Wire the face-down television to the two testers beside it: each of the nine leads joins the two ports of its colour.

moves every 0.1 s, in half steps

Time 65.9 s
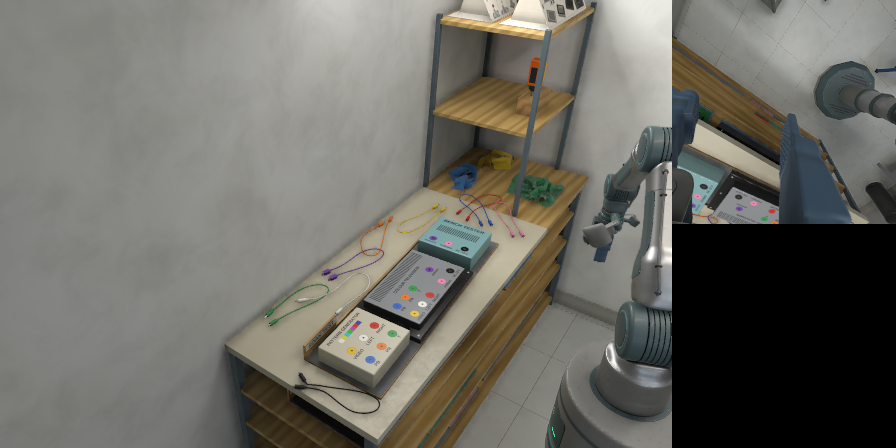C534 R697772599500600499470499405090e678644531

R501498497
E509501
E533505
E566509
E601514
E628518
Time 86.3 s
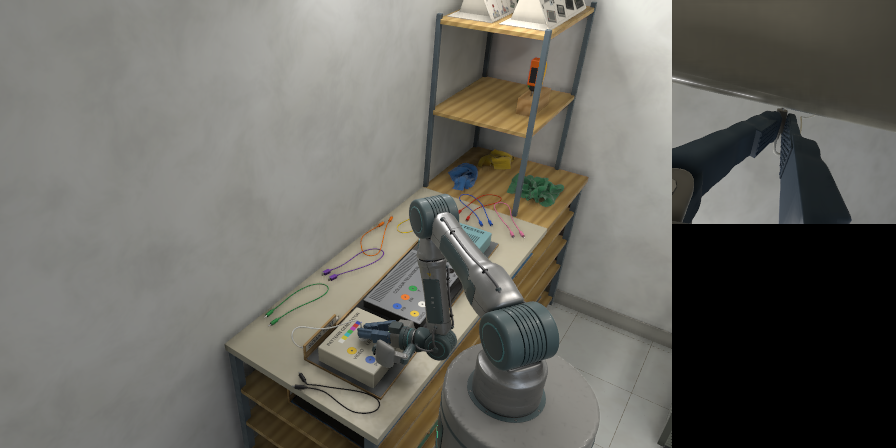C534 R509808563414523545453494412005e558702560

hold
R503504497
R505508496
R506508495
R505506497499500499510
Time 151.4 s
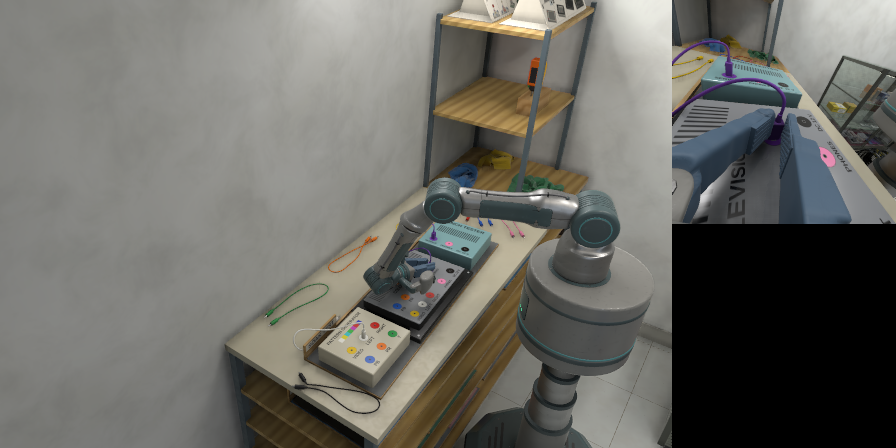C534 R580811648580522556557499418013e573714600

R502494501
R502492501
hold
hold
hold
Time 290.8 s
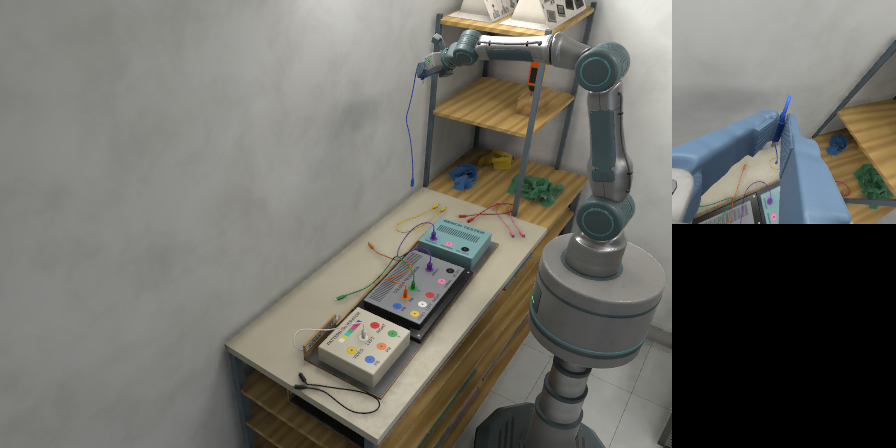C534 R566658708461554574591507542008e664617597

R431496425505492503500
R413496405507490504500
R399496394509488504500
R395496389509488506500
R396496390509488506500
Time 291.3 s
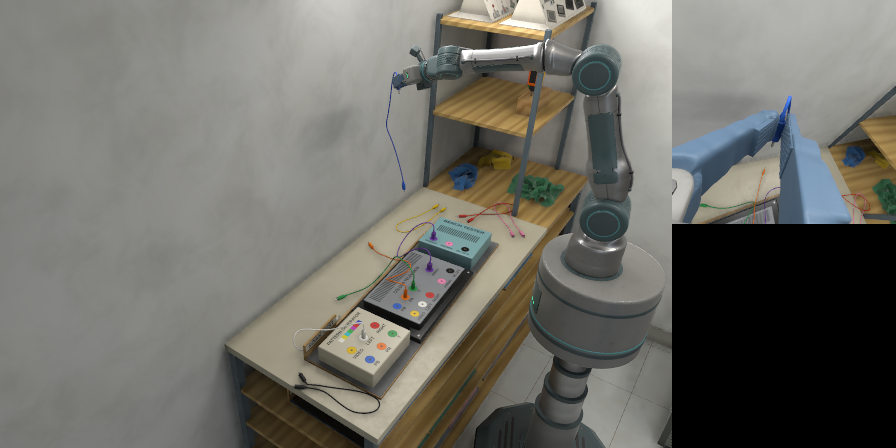C534 R542658683453548574587507550008e659618593

R396496390509488506500
R397496391509486504500
R397496391507486504500
R397494391507486506500
R396496390509488506500
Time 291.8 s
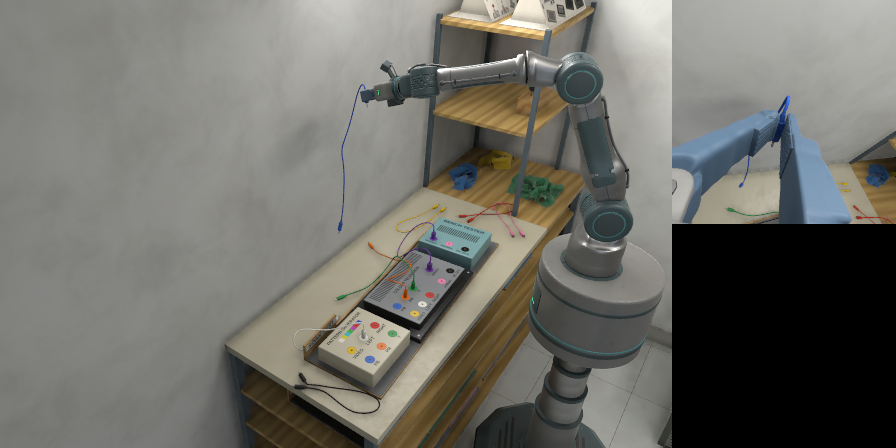C534 R515658655444540572581506559008e646621589

R397498391509488506500
R397502392509488506500
R399506394509486506500
R399512393509486506500
R400520394509486506500
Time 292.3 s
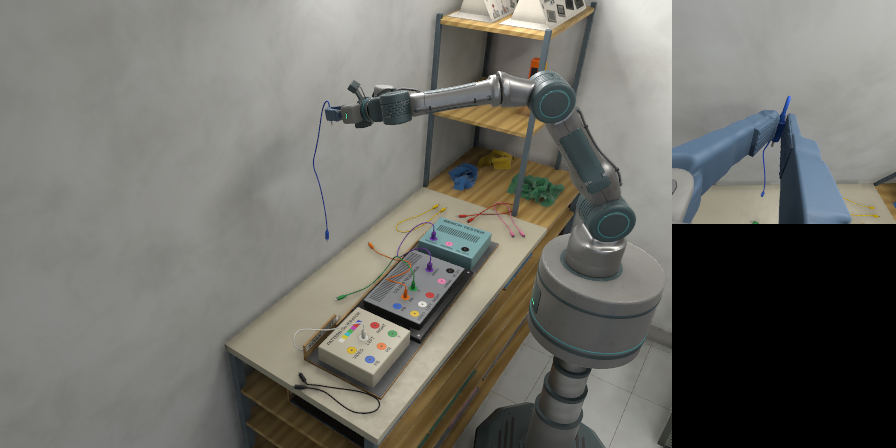C534 R488660627435532569574505567008e628630582

R400528396509488505500
R403540400509488505500
R406552403510486507500
R415568409510486506500
R422582417510486506500
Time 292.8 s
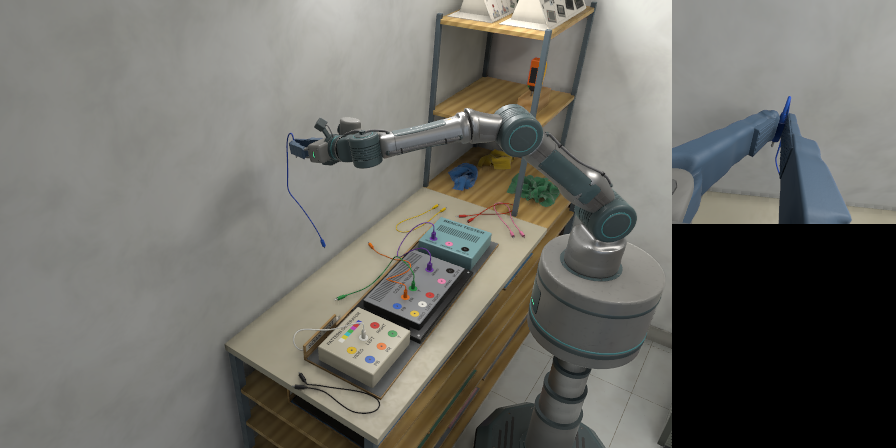C534 R464674602427524564566501575008e607648573

R431598427510488507500
R440612438508488507500
R455624453508488507500
R469630466508488504500
R483638478505490503500
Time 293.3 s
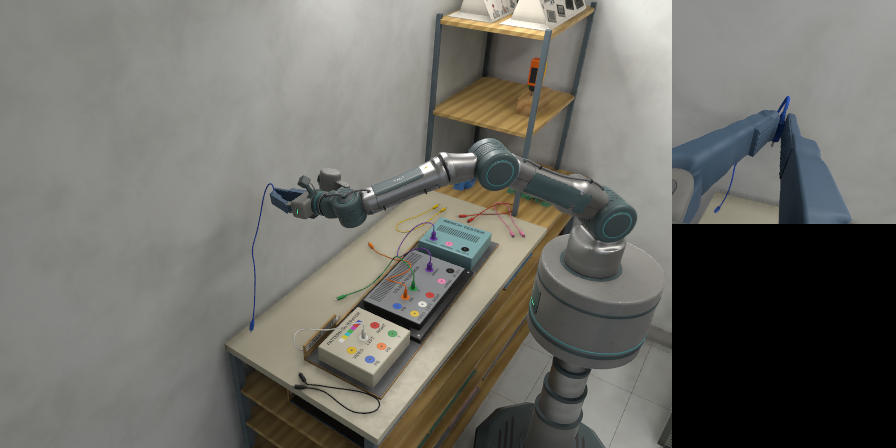C534 R450705589421517558559498581008e594667566

R492642488504494502500
R503646497
R513646501
R526642505
R537640507
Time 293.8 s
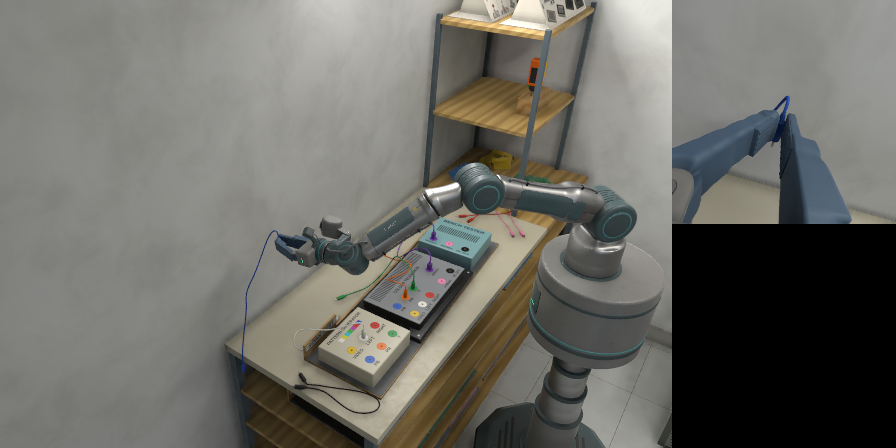C534 R452743588419515557558498582008e587684565

R553634511
R568628515
R588612517
R604600519
R619576520
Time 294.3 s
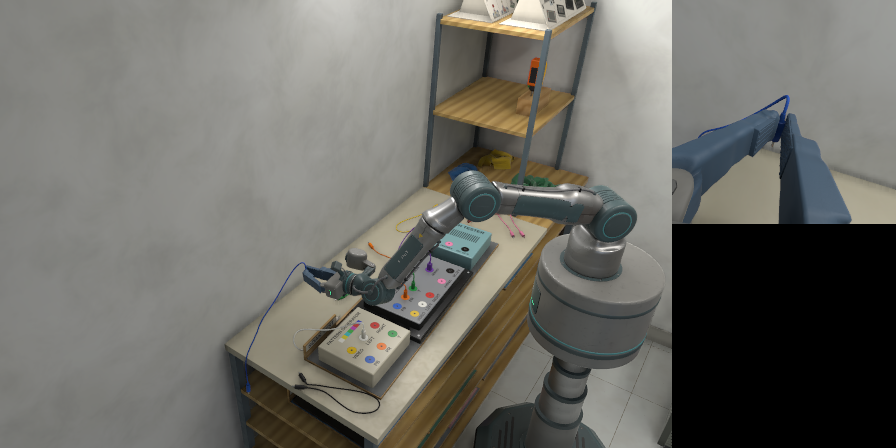C534 R473773591419515557557498582008e586690565

R630558524
R640538526
R646526529
R647520528
R645522528500502500500
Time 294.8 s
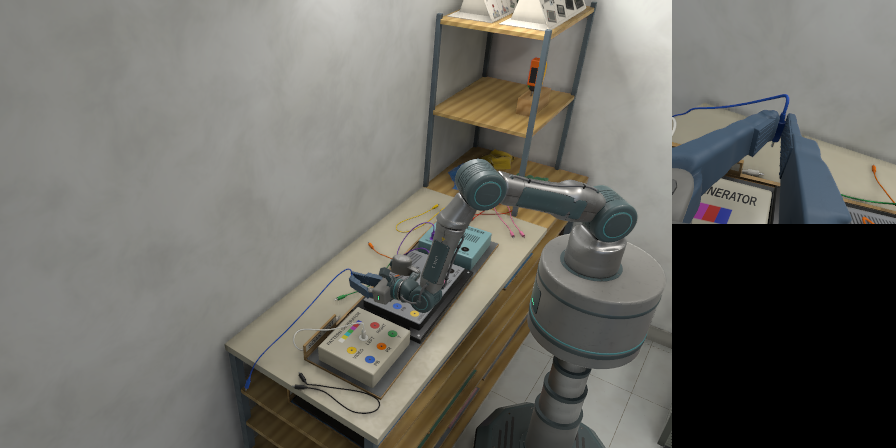C534 R509782597419515556557498582008e588682565

R641532526
R637546527
R619568523
R598582520
R567580514
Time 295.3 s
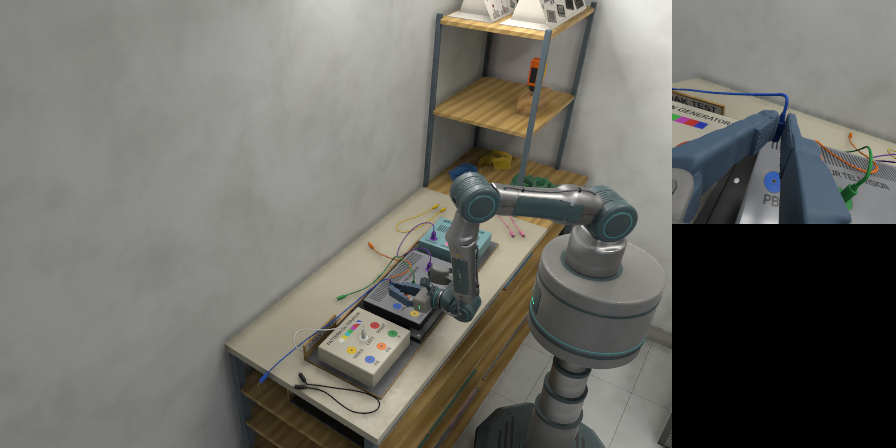C534 R538798603419515556557498582008e585691565

R539564509
R518534504
R508512503
hold
hold
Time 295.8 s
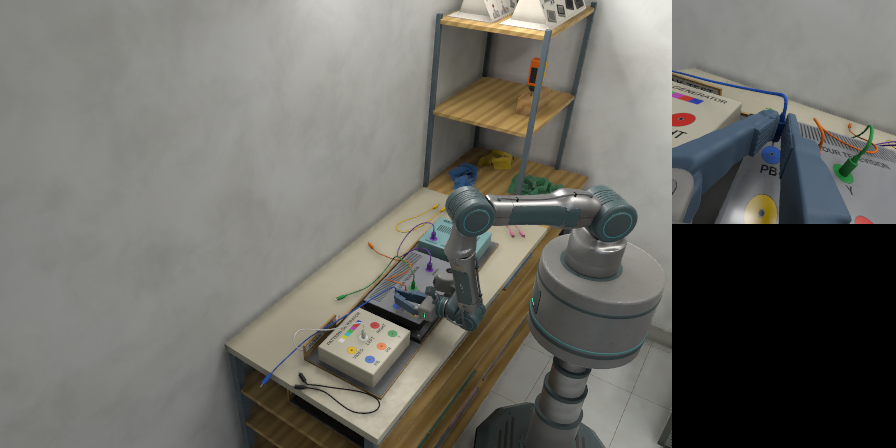C534 R542805603419515557557498582008e583701565

hold
hold
R503496503
R503496506
hold
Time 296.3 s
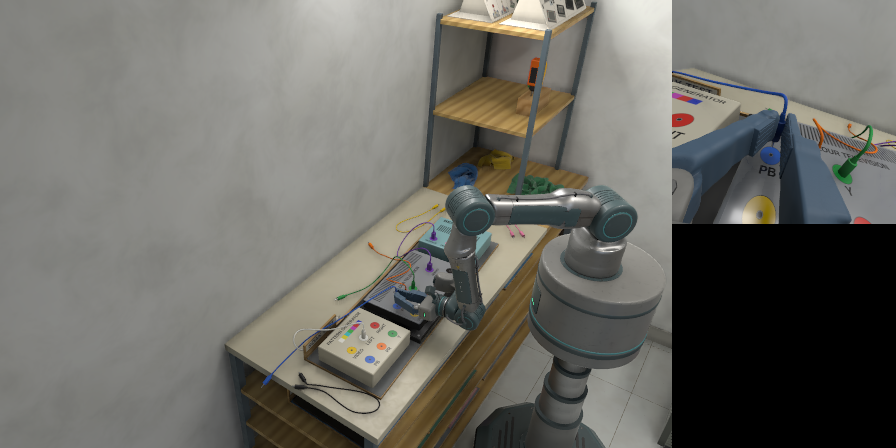C534 R542805604419515557557498582008e583701565

hold
R501498501
hold
hold
R504506501
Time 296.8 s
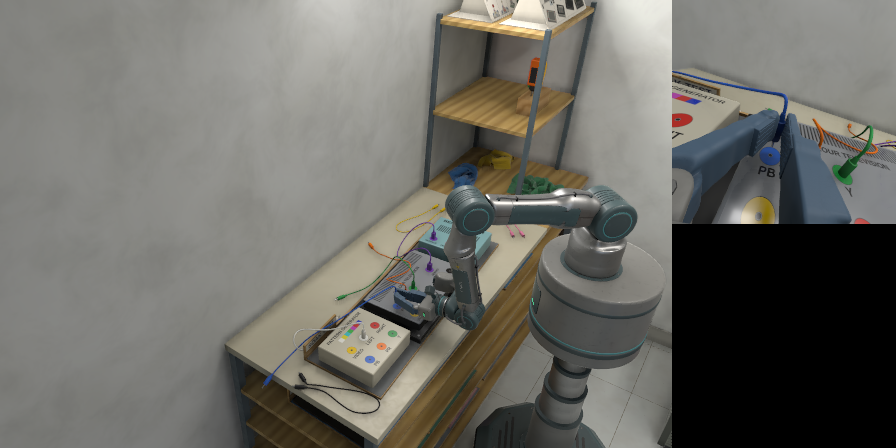C534 R541805604419515557557498582008e583701566

R507514501
R507516501
R504514501
R503512500
R504510501
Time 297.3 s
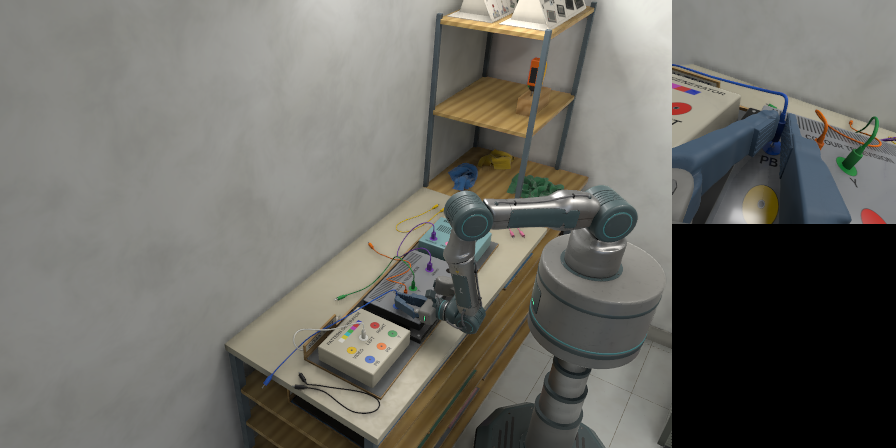C534 R542809604419515557557498582008e583705566

hold
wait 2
R503506500
R503510500
R504514499
R504516499
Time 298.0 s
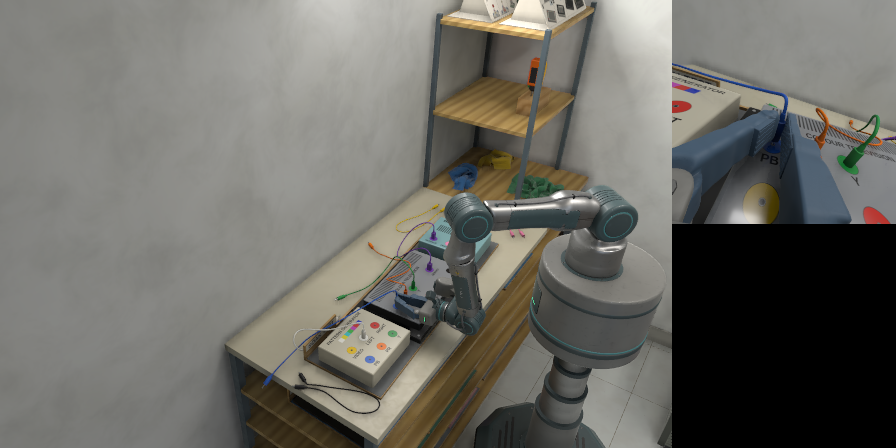C534 R542810604419514557557498582008e582707565

hold
hold
hold
R504504499
R504498499497500497508
hold
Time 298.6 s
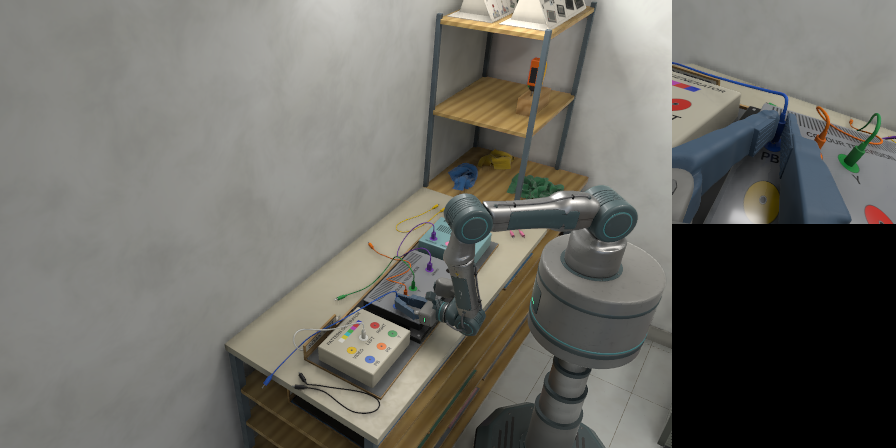C534 R542811604419514557558498582008e582707565

R504496499
hold
R501494501
R501484504
R501472507
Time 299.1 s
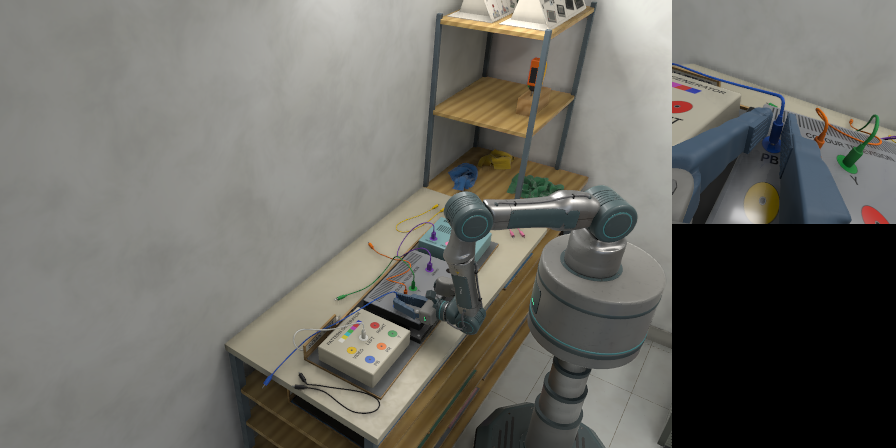C534 R542809604419515557557498582016e583706565

R496468510
R490472510
R490482507
R499492504
hold
hold
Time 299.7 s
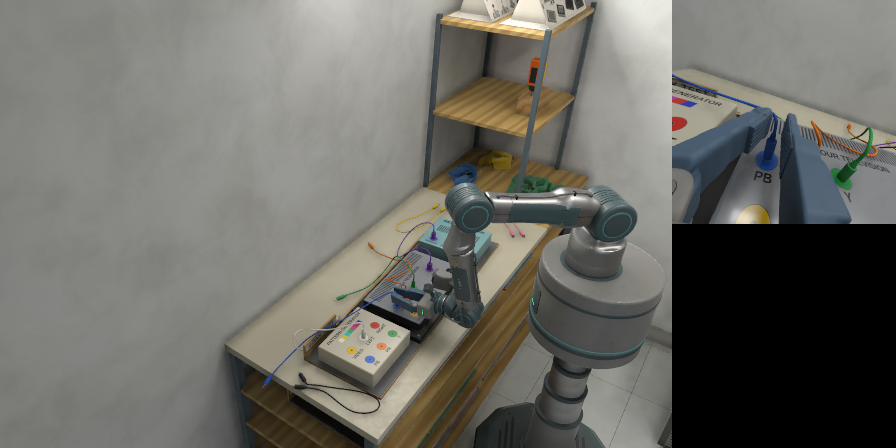C534 R541805605419515557558498582016e583700567

R499496496
R494494491501500501484
hold
R499496499
hold
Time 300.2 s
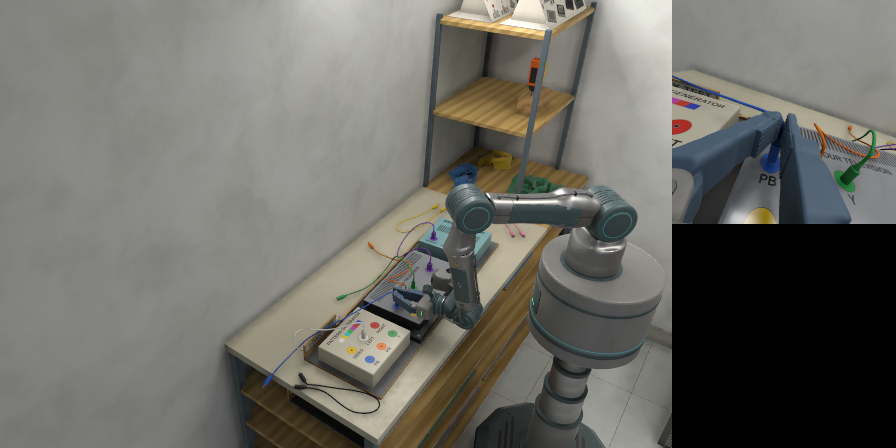C534 R540804604419515557558497582005e583700566

hold
hold
R501498501
R504504501
R506512503
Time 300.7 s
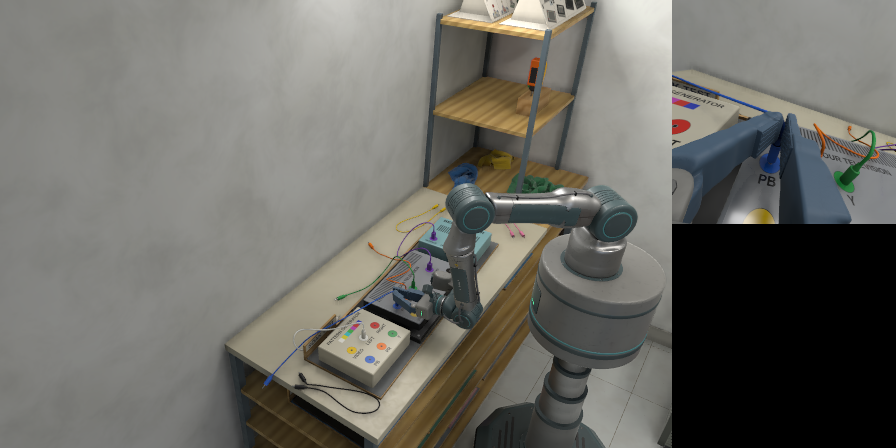C534 R540804604419514557558497582004e583700566

R506520503
R506526503
R504526502
hold
hold
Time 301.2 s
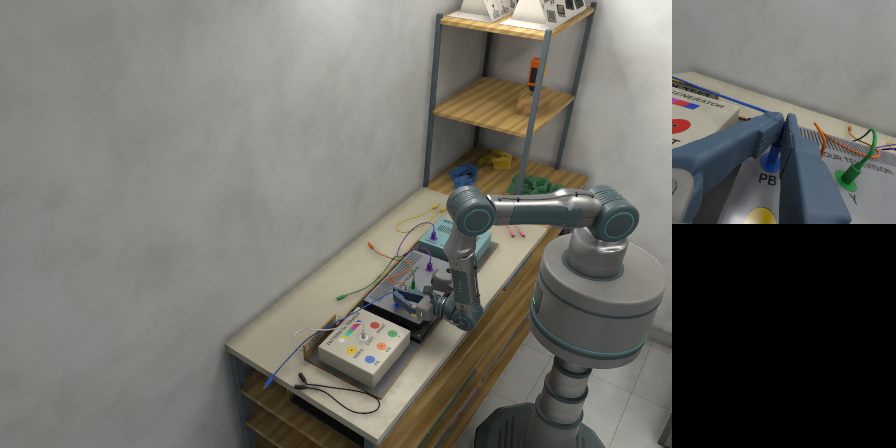C534 R540805604419513557558498582003e583702566

R504530502
R504536502
hold
hold
hold
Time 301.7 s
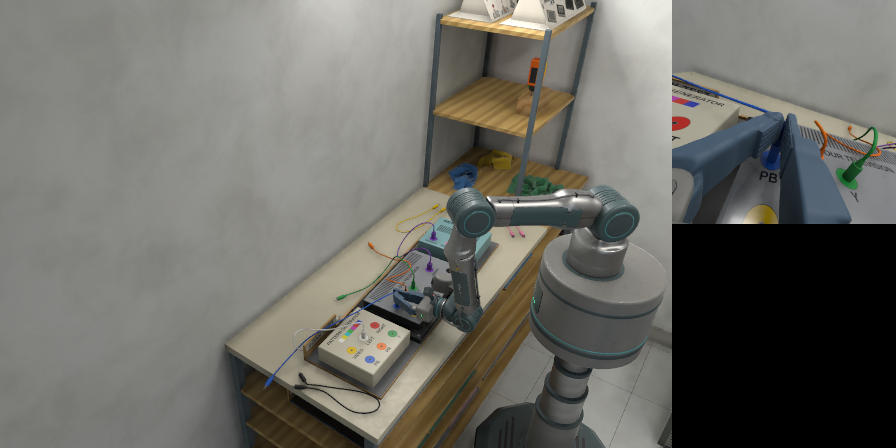C534 R540805604419512558558498582003e583704566

R503510503
R504494502
R504490502
R504488501
hold
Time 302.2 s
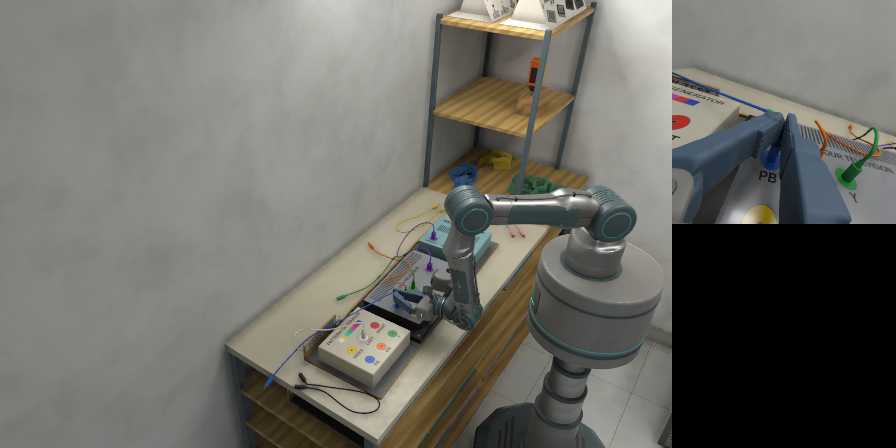C534 R540805605419515557557497582003e583701566

hold
hold
hold
hold
hold
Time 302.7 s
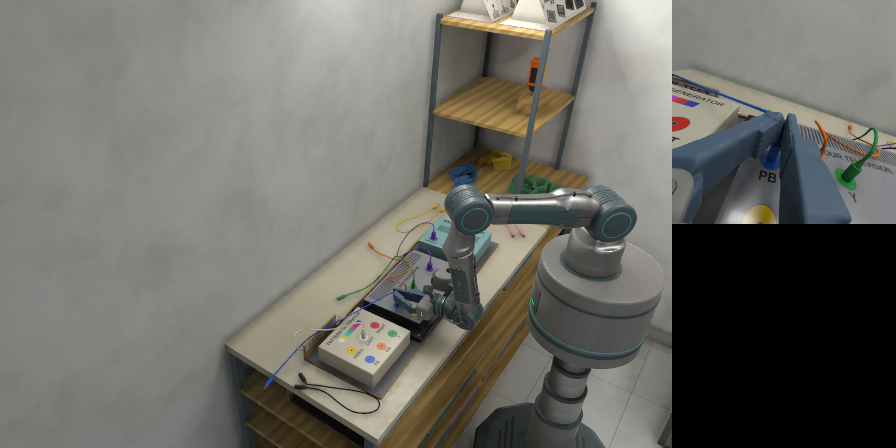C534 R540805605419515557557497582003e583701566

R503482500502500504500
R503472500503500506500
R501478499
R499492499
R499502499
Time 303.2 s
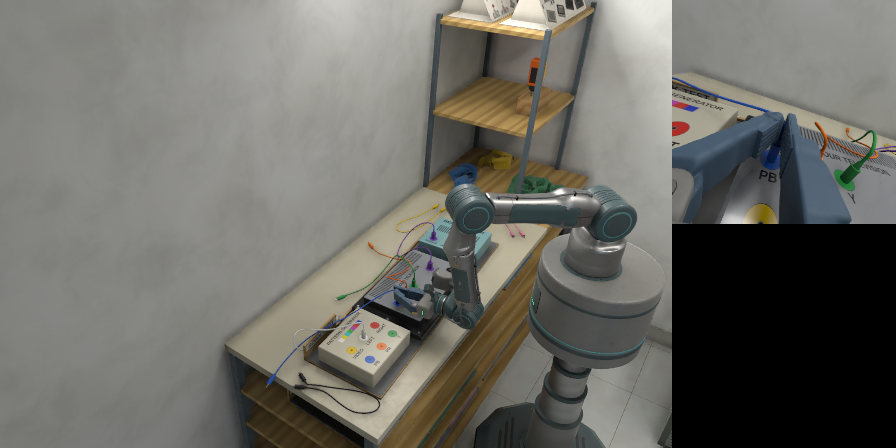C534 R540803605419513558558497582003e583700566

R500502500
R500498500
R500492500
hold
hold
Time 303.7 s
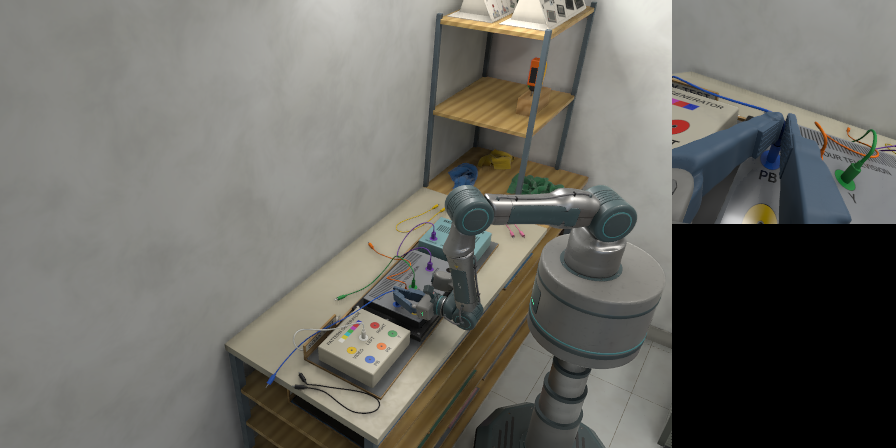C534 R540804605419512557558497582003e583701566

hold
R501498499
R503504500
R503510500
R503510500
R503512500
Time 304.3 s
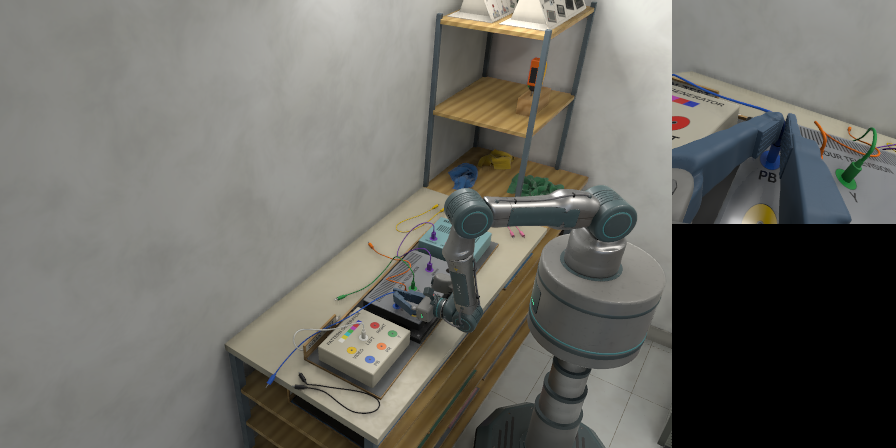C534 R540805604419511557558497582003e583704566

R501520501
R501526501
R501530501
R501532501497500497500
hold
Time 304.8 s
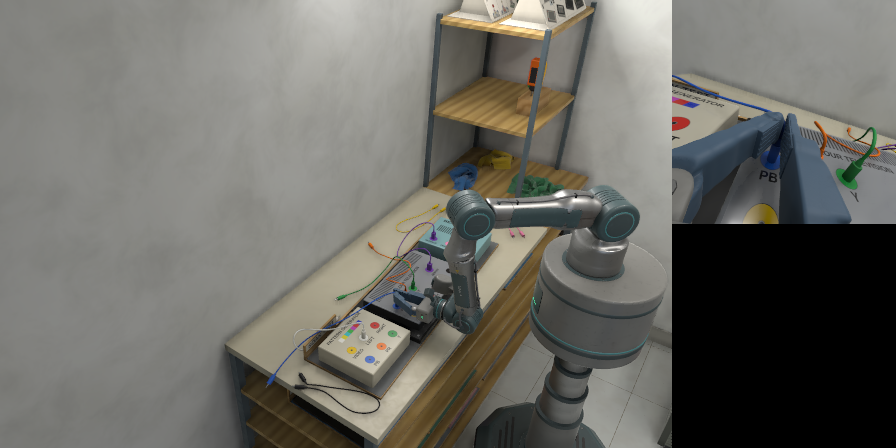C534 R540805604419509558558498581003e583705566

hold
R501510502
R501490502
R503486503
R504484501
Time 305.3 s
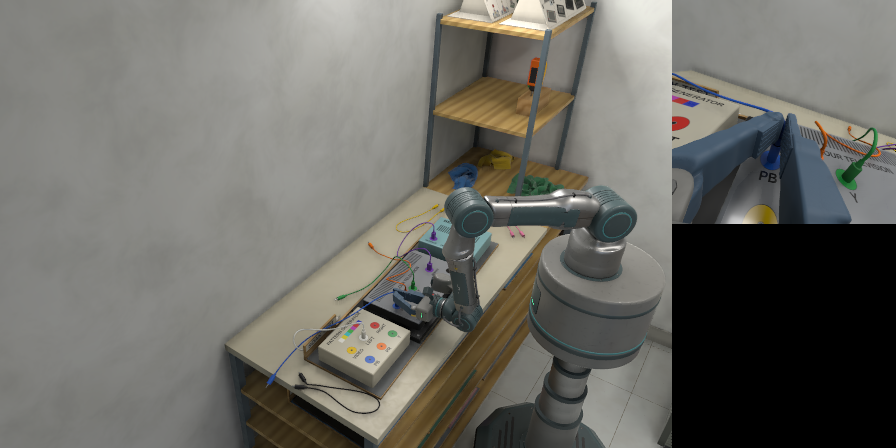C534 R539805605419513558558497582003e583703566

hold
hold
hold
hold
R504512499
R504528499
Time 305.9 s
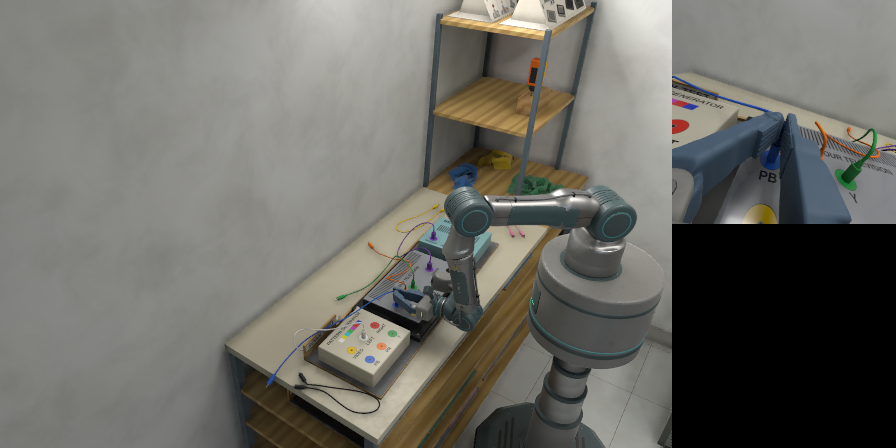C534 R540805605419512558558498582003e583703566

R504526499
R503526500497500497510
R503520500
R506512500
R512496495
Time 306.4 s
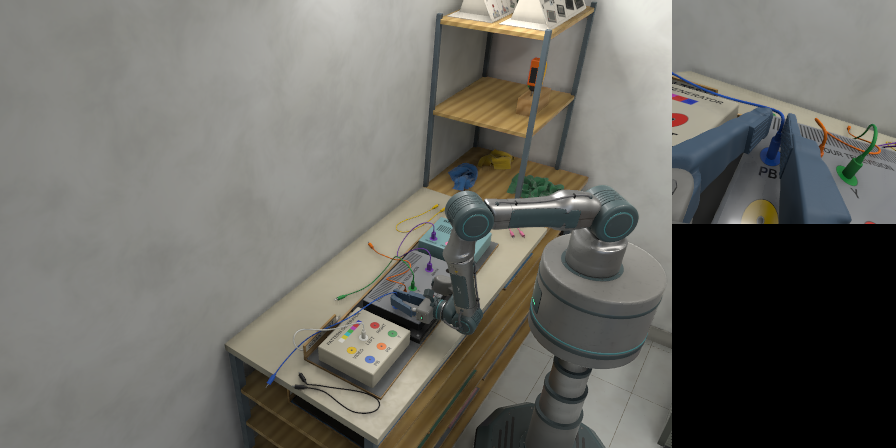C534 R540807605419511558558498581016e583706566

R526490487
R541480479494502497500
R546472477492508494500
R535468483481518487500
R523472494470528483500
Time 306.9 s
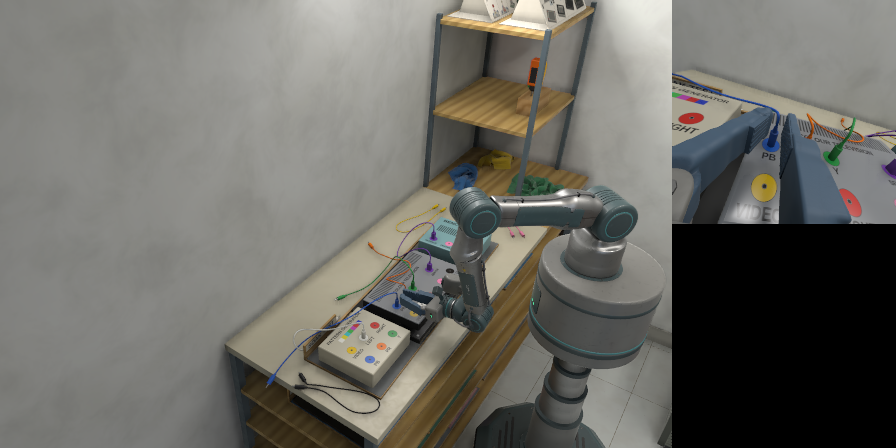C534 R548802600423518561562500578016e586696558

R513474501459536481500
R511478502455538482500
R508478500451538485500
R508480501449536488500
R504480503448534493500
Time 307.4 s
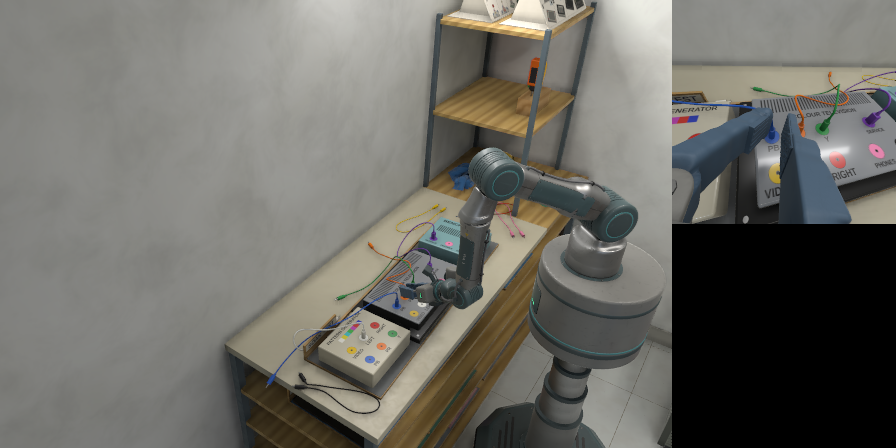C534 R550797600449553568584516551016e595668559

R502482502448534495500
R500482500446532498500
R498482500444530501500
R500480500444528504500
R500478500446526504500
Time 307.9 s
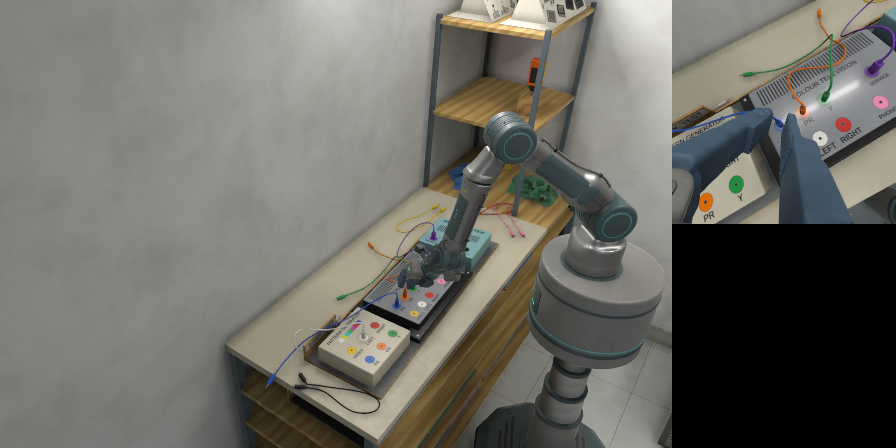C534 R549793600466581547594531515016e605651573

R498464500454518505500
R492446502463510507500
R493432506481498508500
R492430508496488509500
R495452505
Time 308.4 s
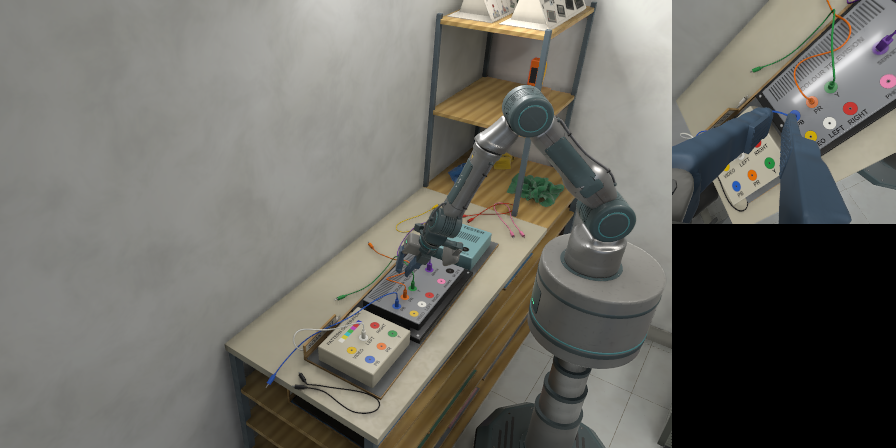C534 R547779600463589527592538501016e617638582

hold
hold
hold
hold
hold
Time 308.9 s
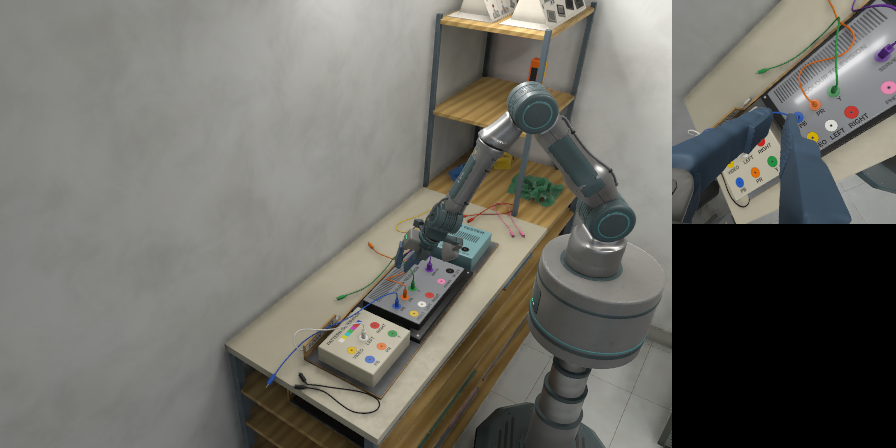C534 R547777601462588527592539503016e619637582

R504498499
R506498499
hold
R504498501
hold
hold
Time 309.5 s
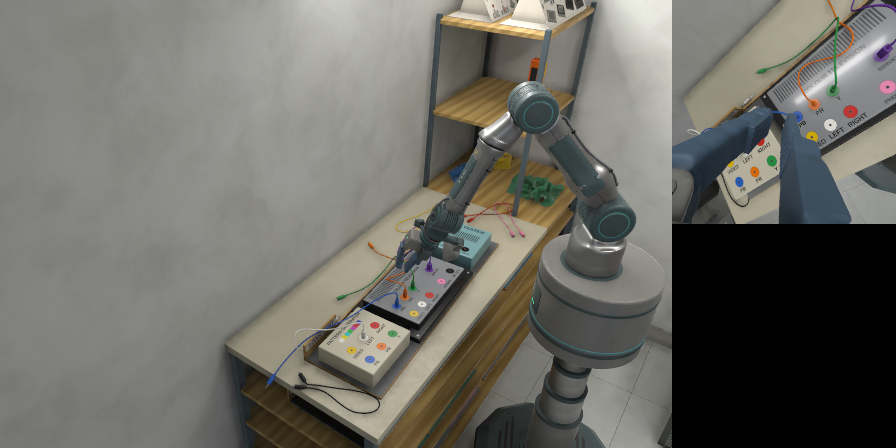C534 R547777600462588527592539503016e619637582

R495492495500502500500
R485482487498506502500
R472470475493516506500
R464462467488524509500
R451456457483536513500
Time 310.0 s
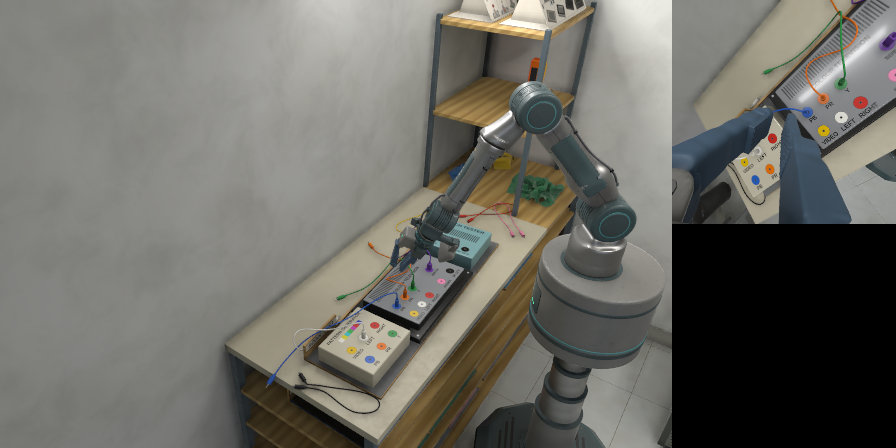C534 R542772596462588527591542492016e620636580

R442452449480544515500
R433452441478550515500
R427454436477552516500
R423460435476554518500
R423466433475554520500
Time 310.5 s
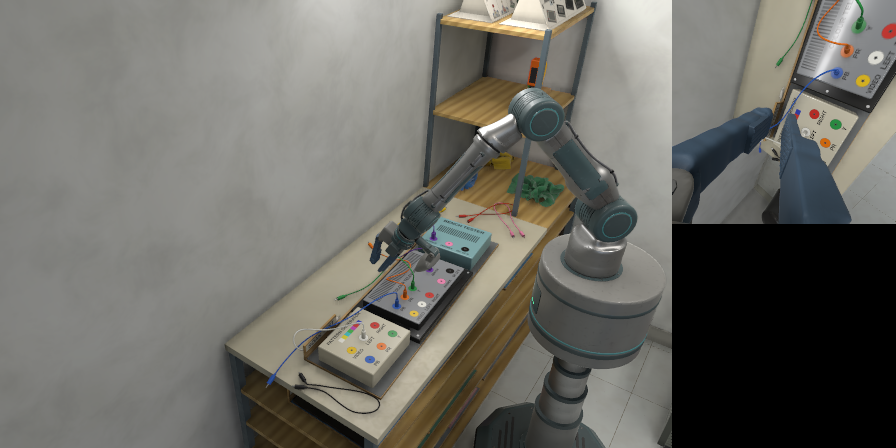C534 R524762581462588527571547447016e617638572

R421472432474554519500
R420478431476554519500
R419486430476554517500
R418494430476554518500
R417498430476554520500
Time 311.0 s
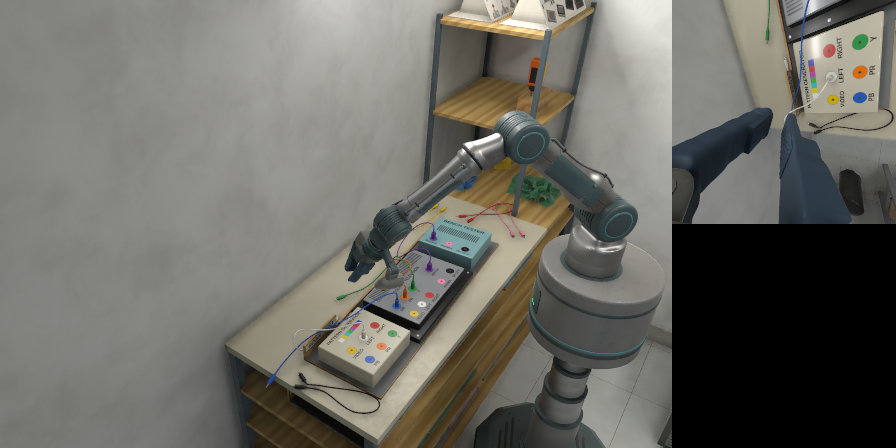C534 R503758562462588527528539412016e607650563

R420504431477552520500
R423508434480546518500
R429510441482538514500
R436510446488524512500
R444510454494512506500
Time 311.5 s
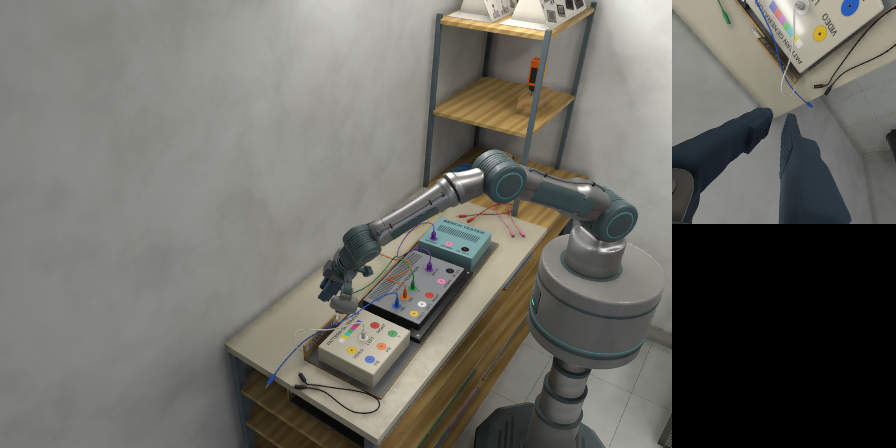C534 R483760546462588528488525404016e595672554

R459510465498504504500
R474506478
R489500491
R500496498
hold
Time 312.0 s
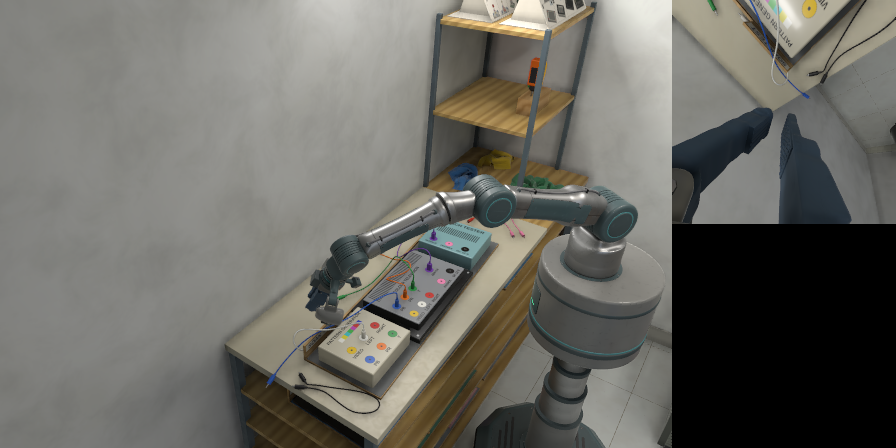C534 R476763540461588528486524404016e590685551

hold
hold
hold
R502496504
hold
hold
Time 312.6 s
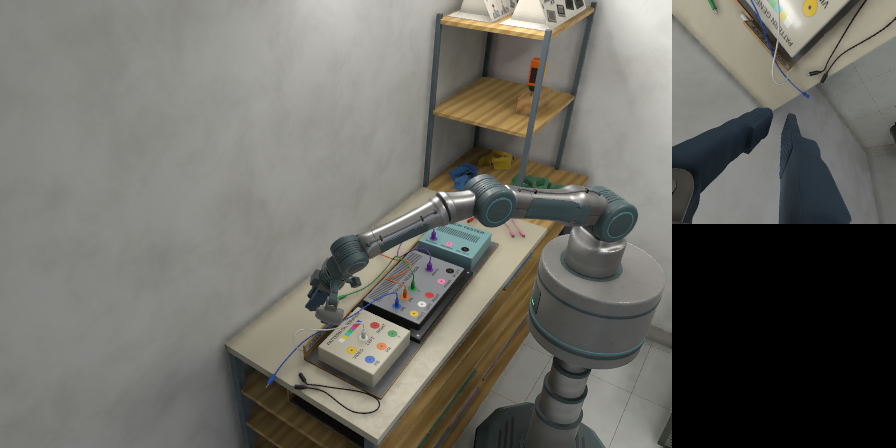C534 R476762540461588528486524404016e590685551

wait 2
B501504500
B504510500
B507517500
B509525500
B511532500
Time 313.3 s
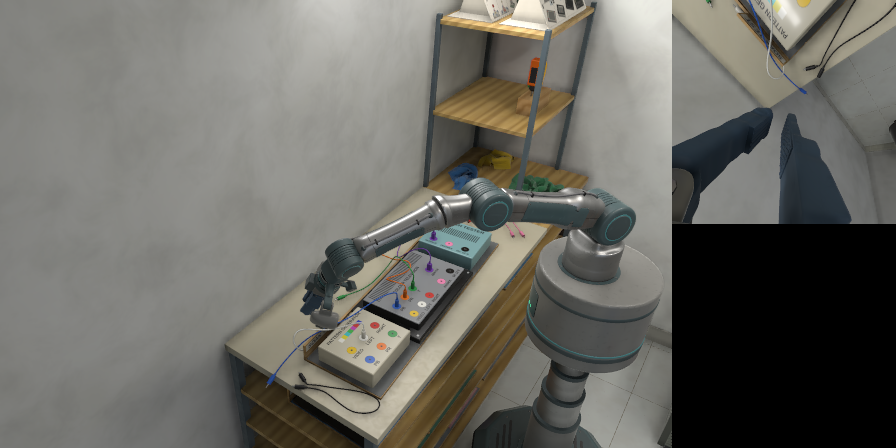C534 R472762535461588528486524404016e586685546

B514539500
B517545500
B519551500
B520556500
B522560500
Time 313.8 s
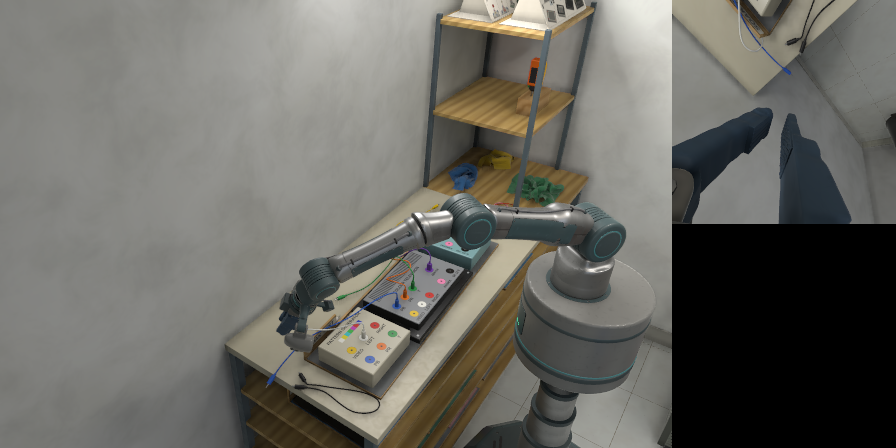C534 R456763515461588528486524404016e570685526

B524564500
B525567500
B525570500
B526571500
B527572500
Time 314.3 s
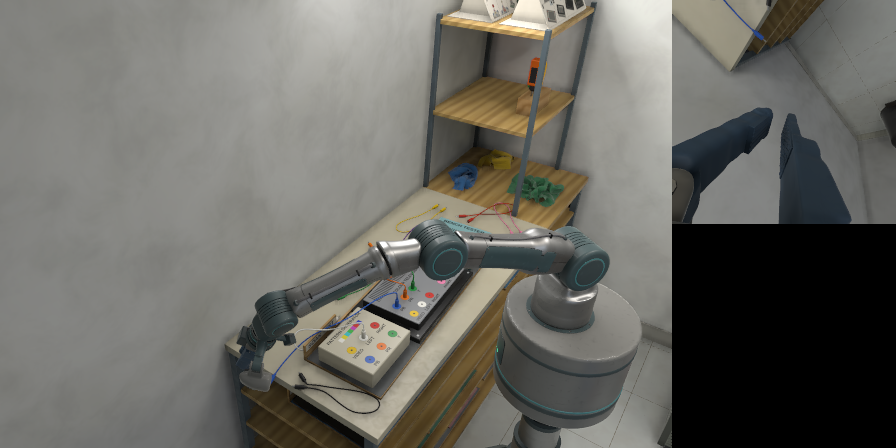C534 R433762487461588528486524404016e548685498

B527572500
B526571500
B525569500
B524567500
B523564500
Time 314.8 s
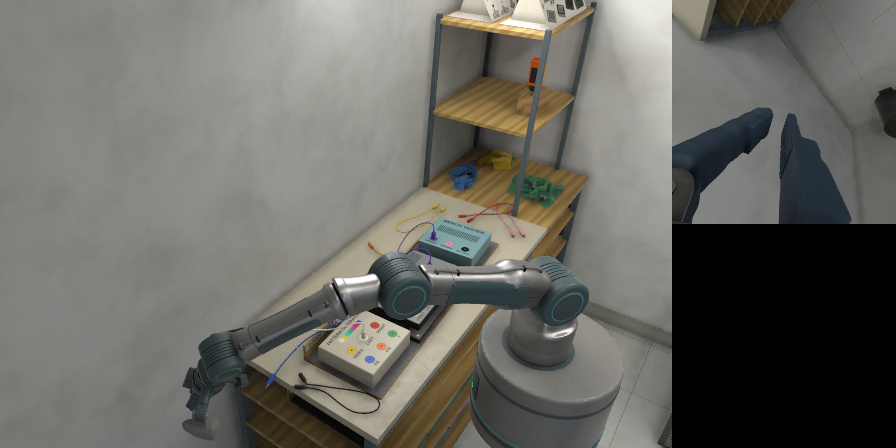C534 R409762457461588528486524404016e524685468

B522560500
B521556500
B519551499
B516545499
B514538500
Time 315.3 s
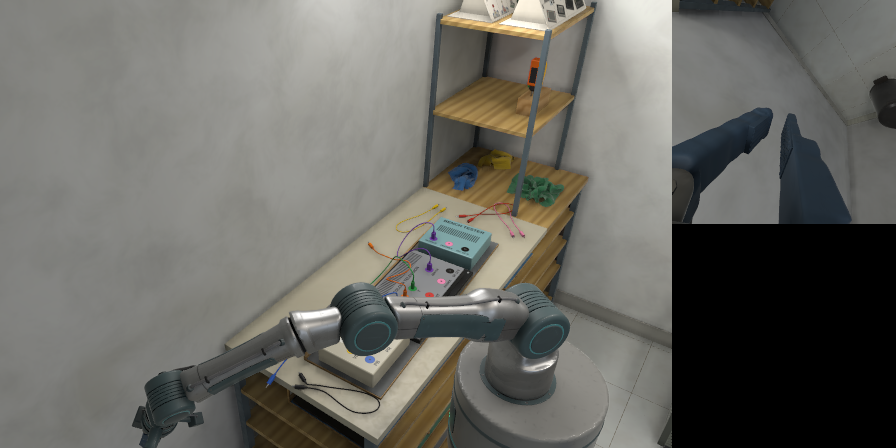C534 R391763434461588528486524404016e505684445

R506494503 B512531500
B509524500
B506517500
B503510500
hold
